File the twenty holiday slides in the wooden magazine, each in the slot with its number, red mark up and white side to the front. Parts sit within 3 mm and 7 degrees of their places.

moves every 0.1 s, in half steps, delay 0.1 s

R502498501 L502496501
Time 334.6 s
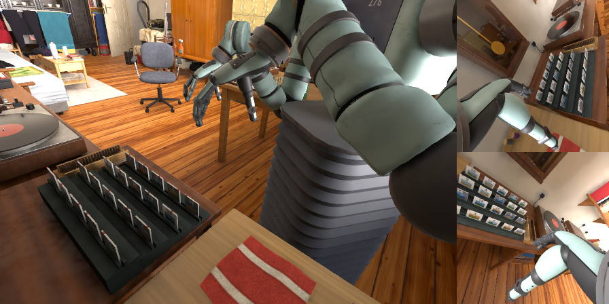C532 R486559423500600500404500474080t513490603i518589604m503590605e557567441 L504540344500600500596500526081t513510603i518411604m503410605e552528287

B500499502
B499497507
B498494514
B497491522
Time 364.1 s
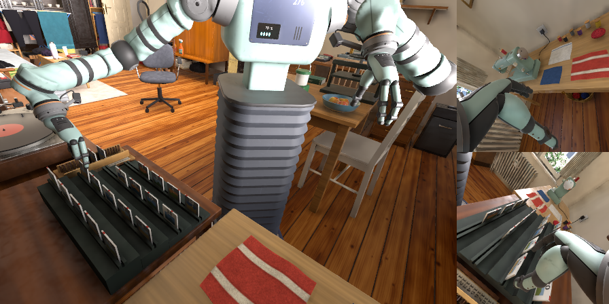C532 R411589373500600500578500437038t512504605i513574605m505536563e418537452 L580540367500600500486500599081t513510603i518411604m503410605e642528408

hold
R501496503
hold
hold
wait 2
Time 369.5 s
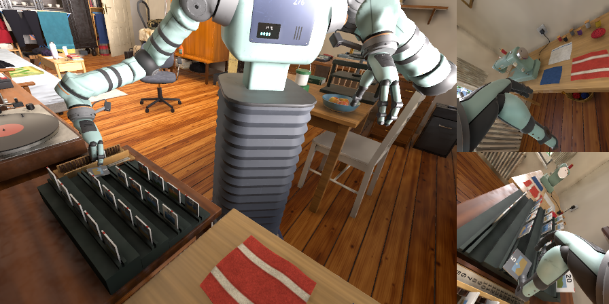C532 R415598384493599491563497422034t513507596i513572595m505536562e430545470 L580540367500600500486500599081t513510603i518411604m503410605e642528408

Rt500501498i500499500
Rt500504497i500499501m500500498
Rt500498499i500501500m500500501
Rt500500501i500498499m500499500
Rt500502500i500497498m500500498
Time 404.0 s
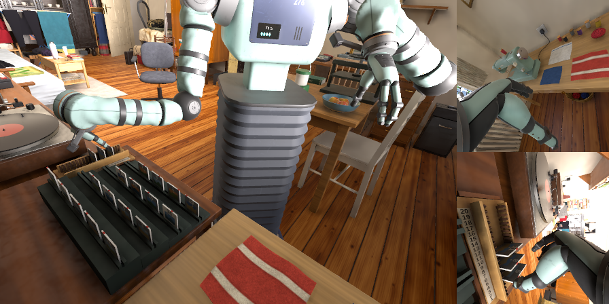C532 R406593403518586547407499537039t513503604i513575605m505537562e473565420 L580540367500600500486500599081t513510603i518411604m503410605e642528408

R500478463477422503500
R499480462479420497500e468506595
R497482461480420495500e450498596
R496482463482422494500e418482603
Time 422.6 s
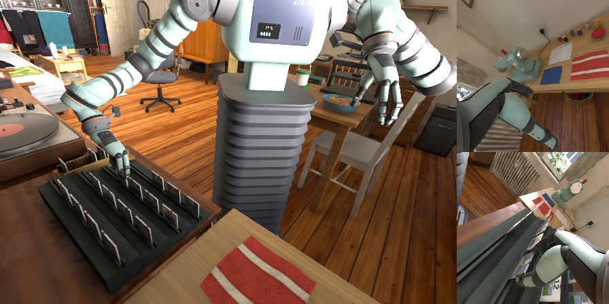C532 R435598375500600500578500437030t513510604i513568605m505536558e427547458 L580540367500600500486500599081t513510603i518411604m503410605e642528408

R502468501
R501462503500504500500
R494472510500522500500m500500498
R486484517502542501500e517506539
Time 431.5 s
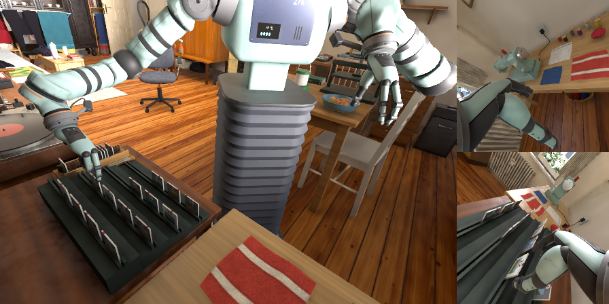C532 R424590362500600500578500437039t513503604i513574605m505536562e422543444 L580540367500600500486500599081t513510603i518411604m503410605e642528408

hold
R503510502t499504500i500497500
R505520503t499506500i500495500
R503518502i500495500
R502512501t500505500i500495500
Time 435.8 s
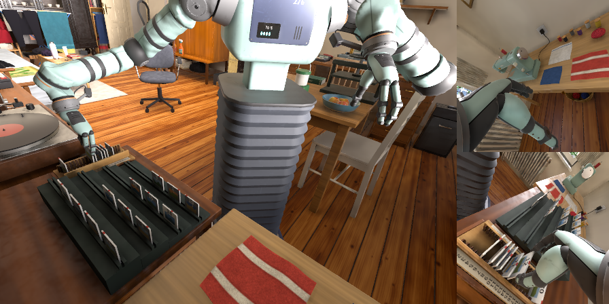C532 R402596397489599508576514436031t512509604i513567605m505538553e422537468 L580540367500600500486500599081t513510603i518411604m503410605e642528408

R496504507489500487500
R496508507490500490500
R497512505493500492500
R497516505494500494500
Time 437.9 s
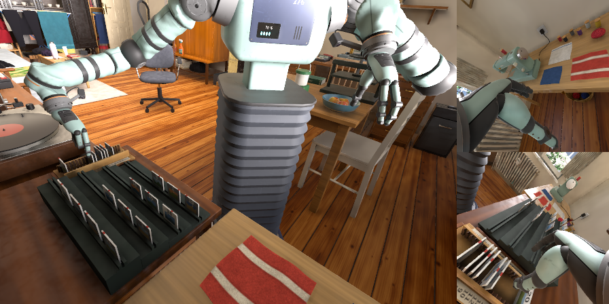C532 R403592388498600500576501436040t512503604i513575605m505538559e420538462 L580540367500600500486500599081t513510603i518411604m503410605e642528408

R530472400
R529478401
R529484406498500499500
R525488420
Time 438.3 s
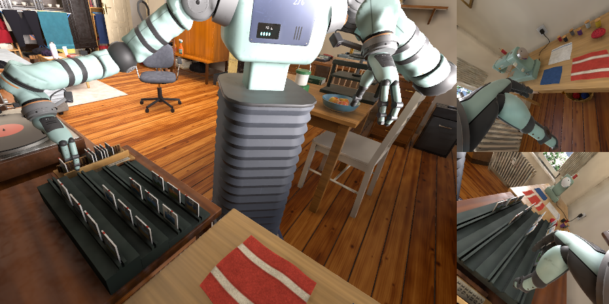C532 R410587365499600501577501436039t512504604i513575605m505537562e418538444 L580540367500600500486500599081t513510603i518411604m503410605e642528408

R520492438
R515496458497500501500
R509498475
hold
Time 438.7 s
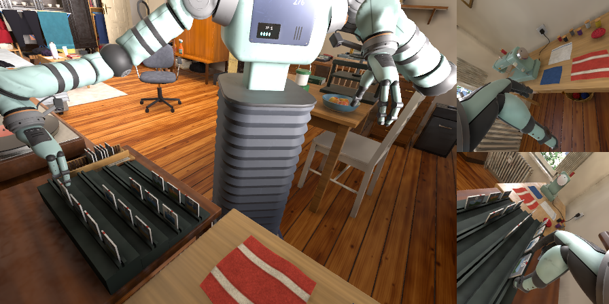C532 R414586350500600501577501437039t512504604i513575605m505537562e420538430 L580540367500600500486500599081t513510603i518411604m503410605e642528408

R502496501
hold
R502496501
hold
hold
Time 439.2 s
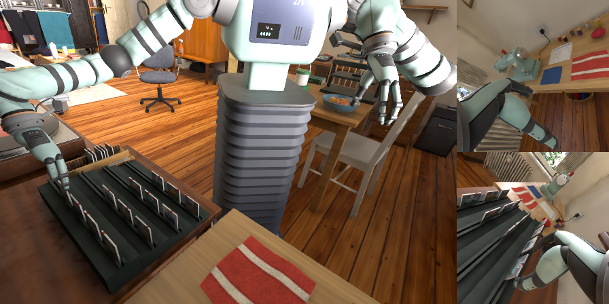C532 R414586349500600500577500437039t512504604i513575605m505537562e421538429 L580540367500600500486500599081t513510603i518411604m503410605e642528408

hold
R502508504500498500500t500505500i500495500
R502520504t500509500
R501520503500498500500t500504500
R501512503t500503500i500495500
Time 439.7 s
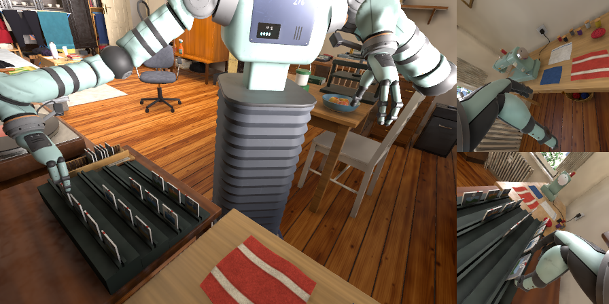C532 R415589349500600500578500437034t512507604i513571605m505537562e421539428 L580540367500600500486500599081t513510603i518411604m503410605e642528408

R502504501t500499500i500499500
Rt500503500i500496500m500500499
Rt501508500i501493500m500500497
R501498503
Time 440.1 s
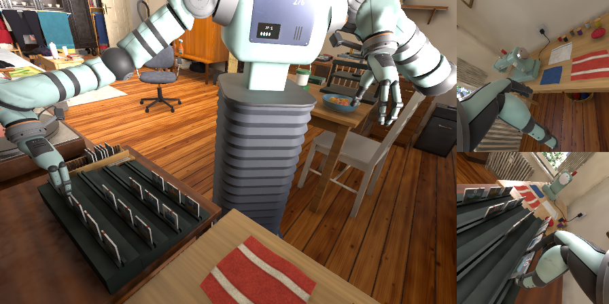C532 R415591349500600500578500438032t512508605i513569605m505537562e422539427 L580540367500600500486500599081t513510603i518411604m503410605e642528408

Rt501509499i501492499m500500497
R503494502t500509499m500500497
R503488502
R501480503m500500497
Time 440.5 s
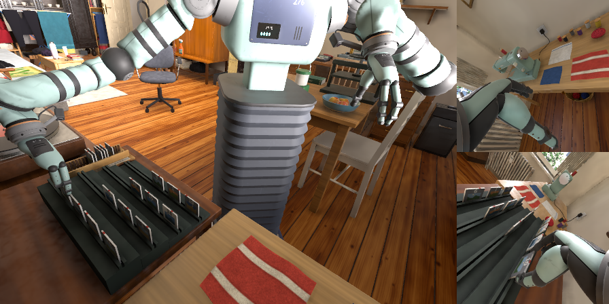C532 R415590349500600500578500438030t513510605i513568605m505537558e422539428 L580540367500600500486500599081t513510603i518411604m503410605e642528408

R501470503
R500464504500504500500
R498472515498522499500t501508499m500500498
R496486528497542498500e501516563
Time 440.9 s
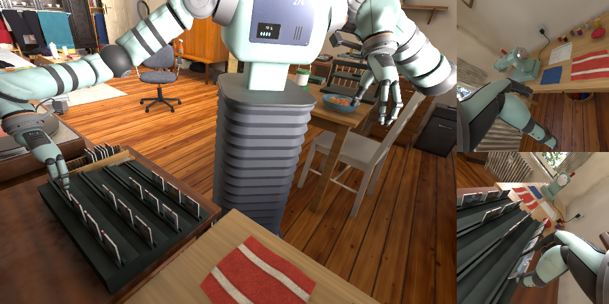C532 R414585349500600500576500435029t512510604i513569605m505537556e420538432 L580540367500600500486500599081t513510603i518411604m503410605e642528408

R493496540495560497500e508526586
R491496548493574496500m500501498e515526599
R492496551495578497500e523524596
R493496549495578497500e534524586
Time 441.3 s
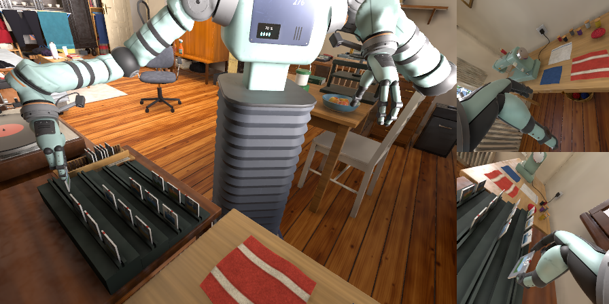C532 R413584357501600497543497410030t513510604i513568605m505537554e421542447 L580540367500600500486500599081t513510603i518411604m503410605e642528408

R493498549496578500500e544532572
R493498549497578501500e558540556
R491498548499578502500e567546536
R491498548500578500500e575550518
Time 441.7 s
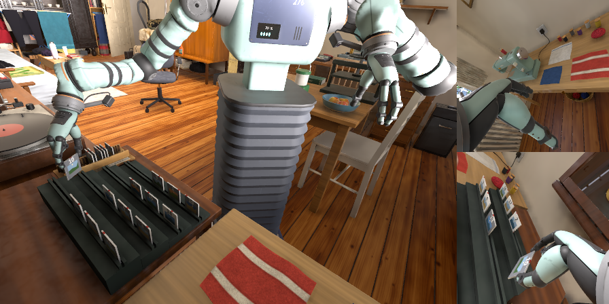C532 R411584367499600493485493401030t513510604i513568605m505538553e431549464 L580540367500600500486500599081t513510603i518411604m503410605e642528408

R492500546503580499500
R492500546505580499500
R491500548505580499500
R491500548506580497500
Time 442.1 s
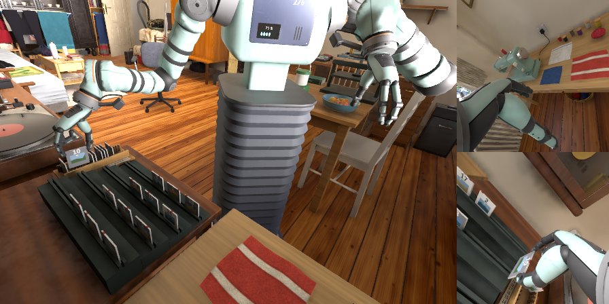C532 R408584377497600495431494428030t513510604i513568605m505538553e447559465 L580540367500600500486500599081t513510603i518411604m503410605e642528408

R492502546507578492500e543522458
R492502546506578490500e509508468
R489502547504578489500e500504468
R486502548503578488500e505508459
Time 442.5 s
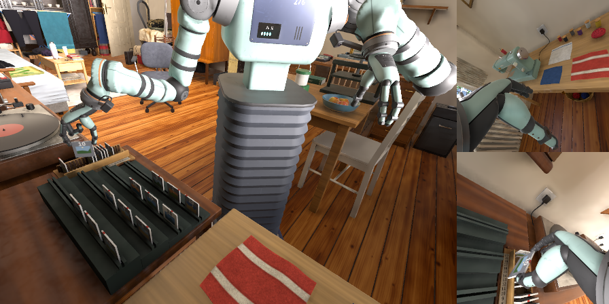C532 R406585388501600499402501480030t513510604i513568605m505538553e457564458 L580540367500600500486500599081t513510603i518411604m503410605e642528408

R487502546503578488500e528514440
R491502543501574487500e544516424
R495502536498562487500
R496502530499550490500
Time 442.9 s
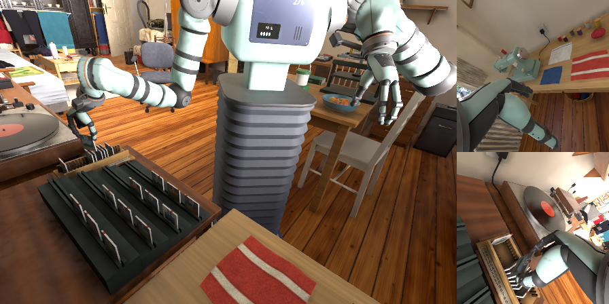C532 R403585398509599495408510538030t513510604i513568605m505538553e463567446 L580540367500600500486500599081t513510603i518411604m503410605e642528408

R497500521500534493500
R500498512500518496500
R501500505501508498500
hold
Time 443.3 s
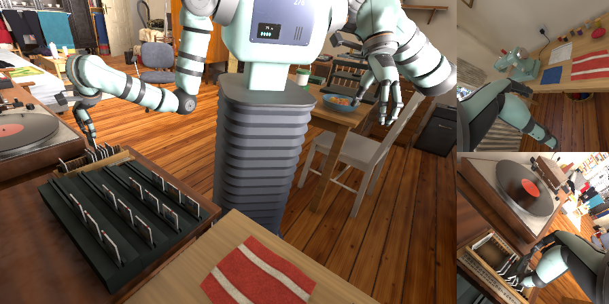C532 R402586403512599491423515562030t513510604i513568605m505538553e468568437 L580540367500600500486500599081t513510603i518411604m503410605e642528408

hold
hold
hold
R500516500
R500532500503498499500
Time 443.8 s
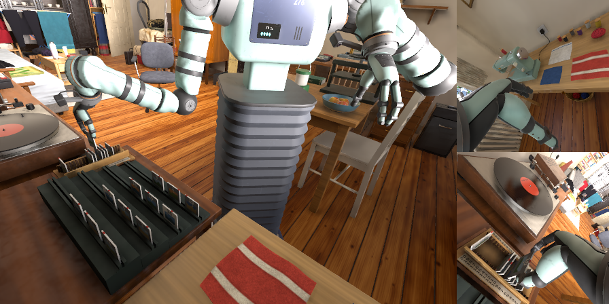C532 R402586403512599491424515563030t513510604i513568605m505538553e468568436 L580540367500600500486500599081t513510603i518411604m503410605e642528408

R499530502
R501524503
R501516503
R498508503
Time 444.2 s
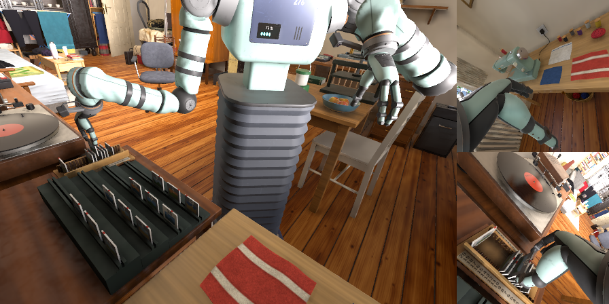C532 R402593403513599493423515562030t513510604i513568605m505538553e467568440 L580540367500600500486500599081t513510603i518411604m503410605e642528408

R498504503
R498504503
R498502503501500503500
R501502503503500506500
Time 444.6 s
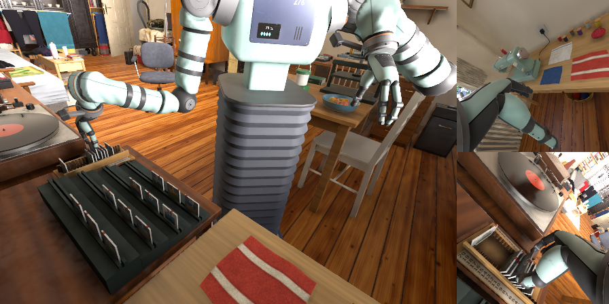C532 R402595403513599493423515562030t513510604i513568605m505538553e467568442 L580540367500600500486500599081t513510603i518411604m503410605e642528408

R504502500508500509500
R506504497510500510500
R507510495507500511500
R506514497507500508500
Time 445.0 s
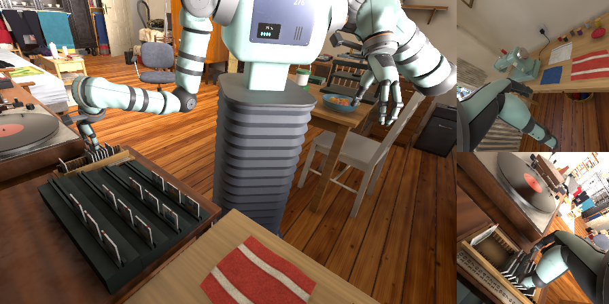C532 R402596403507600498422506563030t513510604i513568605m505538553e467568443 L580540367500600500486500599081t513510603i518411604m503410605e642528408

R505518499506500506500
R504518500502500504500
R502510501
hold
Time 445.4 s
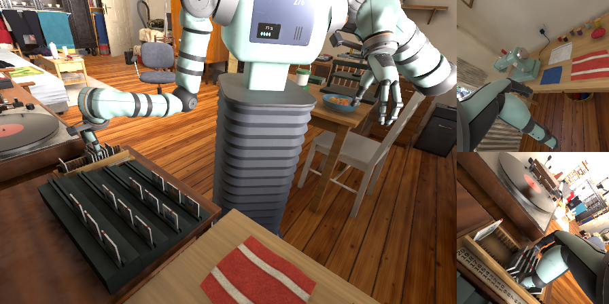C532 R403601402501600502422500563030t513510604i513568605m505538553e467568444 L580540367500600500486500599081t513510603i518411604m503410605e642528408

hold
R502498501t501507500i500494500
Rt500502500i500498500
Rt500499500i500501500
R499494502t500498500i500501500
R501488503t500498500i500502500
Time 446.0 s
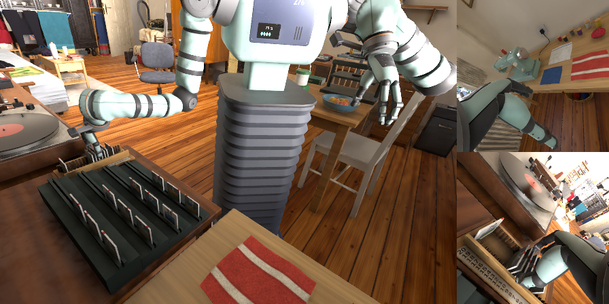C532 R403601402501600502422500563031t513510604i513569605m505538553e467568445 L580540367500600500486500599081t513510603i518411604m503410605e642528408

R502482501t500497500i500502500
R502474501t500495500i500505500m500500501
R502470501500496500500i500504500m500499505
R514478496499478497500m500498506e497500521
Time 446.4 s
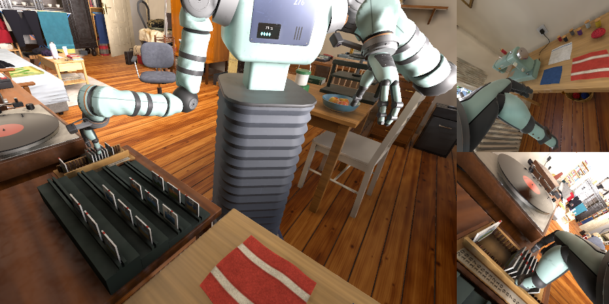C532 R403598402501600502422500563036t513506604i513572605m505538553e468568443 L580540367500600500486500599081t513510603i518411604m503410605e642528408

R527488490495458493500t500499500m500499506e492498551
R536490486493440489500m500500505e484494567
R541490480494428487500e462482582
R547492479496422486500e432468590
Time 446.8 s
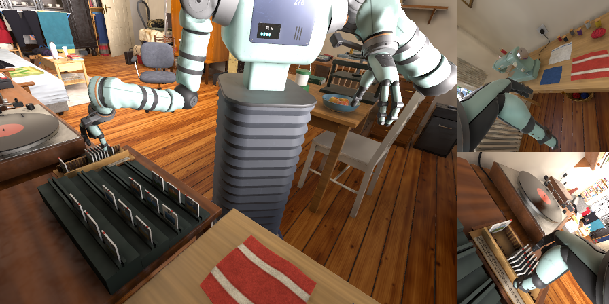C532 R408595400506600500407505538039t513504604i513575605m505536560e466568453 L580540367500600500486500599081t513510603i518411604m503410605e642528408

R550492478497420485500m500500501e427462578
R550494478500420484500m500500501e438462559
R548494477501422487500e443462543
R548494477502422489500e443462532
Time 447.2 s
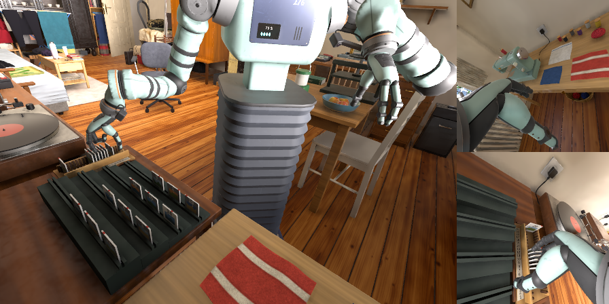C532 R419594395514599506403515479039t513504604i513575605m505537562e453560469 L580540367500600500486500599081t513510603i518411604m503410605e642528408

R551496476502420492500e445462524
R551496476500420496500e448462514
R550498478499422497500
R551500479497422498500
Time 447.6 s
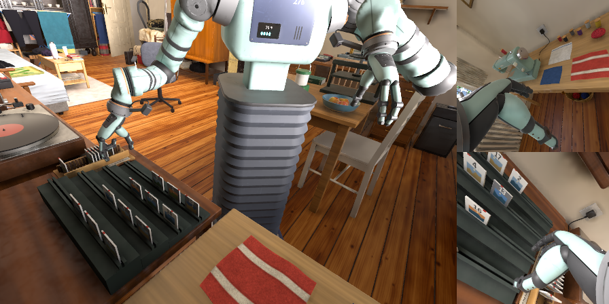C532 R430593389512598516433520429039t513504604i513575605m505537562e441552473 L580540367500600500486500599081t513510603i518411604m503410605e642528408

R551500479494420499500
R551500479494420499500
R550500478491420499500
R550502478488420497500e462474478
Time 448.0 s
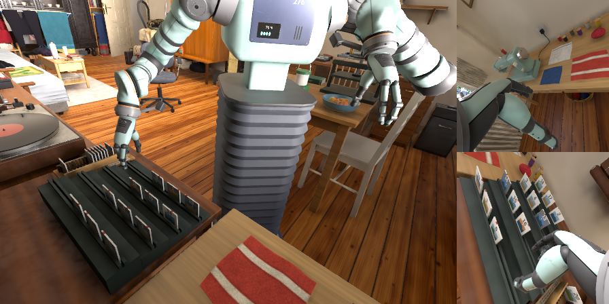C532 R441594385501598518485518403039t513504604i513575605m505537562e431545472 L580540367500600500486500599081t513510603i518411604m503410605e642528408

R550502481487422495500e465476473
R548504481488424493500e464474463
R543504481488426493500e466476455
R538502482489436491500e474484457
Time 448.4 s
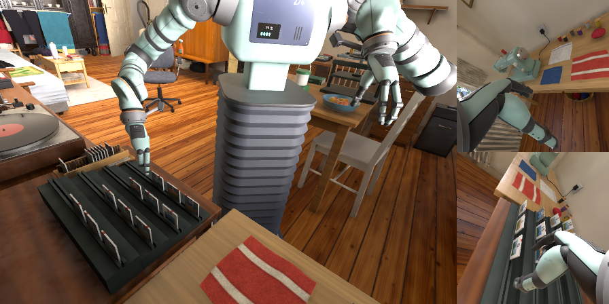C532 R452595380496600509543510410039t513504604i513575605m505537562e423540466 L580540367500600500486500599081t513510603i518411604m503410605e642528408

R531500486491450492500
R521500491494466494500
R512500495496480495500
R505498499498490496500
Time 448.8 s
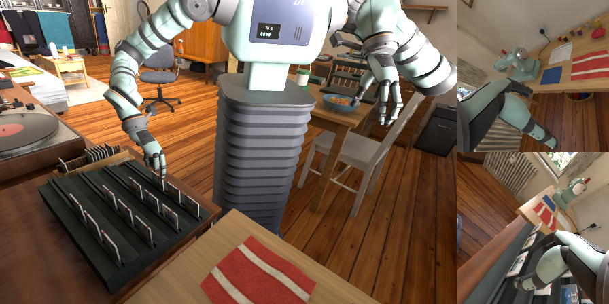C532 R458597376499600501575501434039t513504604i513575605m505537562e419537458 L580540367500600500486500599081t513510603i518411604m503410605e642528408

hold
hold
hold
hold
R502508504499500502500t500505500i500495500
